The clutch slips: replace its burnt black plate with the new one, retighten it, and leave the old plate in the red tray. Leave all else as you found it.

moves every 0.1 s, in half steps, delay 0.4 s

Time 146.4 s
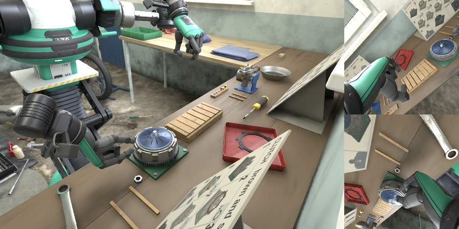C533 R475588345573526562483596480008t515530625i515564625m507543569r490540561l478540557e356556318 L514556416499600500438500578026t516482606i516425607m506457574r490459566l478461559e491530501

R514492482452436490500r500500502l501499501
R516494487452438490500r500500502
R517496490454438491500
R516502494454440491500
R516506494454440491500
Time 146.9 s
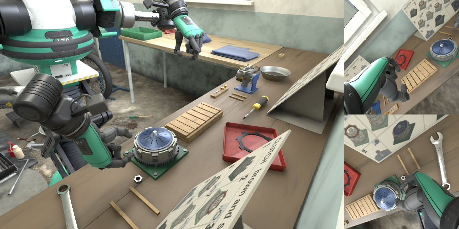C533 R476584340538554575514577437019t515523624i515571625m506543574r490540564l479539559e365548315 L514556416499600500438500578026t516482606i516425607m506457574r490459566l478461559e491531500

R514508497454442491500e554466506
R513510499456444492500e550468506
R513514499456444492500e550470506
R514518502456444492500e551474507
R514518502456444492500e551476509
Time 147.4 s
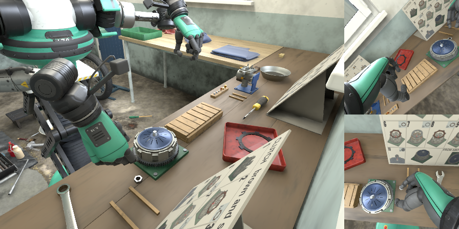C533 R477583338512580559552546428019t515523624i515571625m506543574r491540566l479539560e369545315 L514556416499600500438500578026t516482606i516425607m506457574r490459566l478461559e491531500

R514520504457446493500e553476509
R512520503461452494500
R510518502471462496500
R509514499481474498500
R507512499491486501500
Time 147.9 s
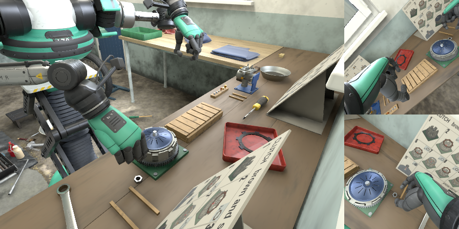C533 R479586337499598521587511451019t515523624i515571625m506543574r491540566l479539560e369541314 L514555416500600500438500578026t516482606i516425607m506457574r490459566l478461559e491531500

hold
hold
hold
hold
R508510497
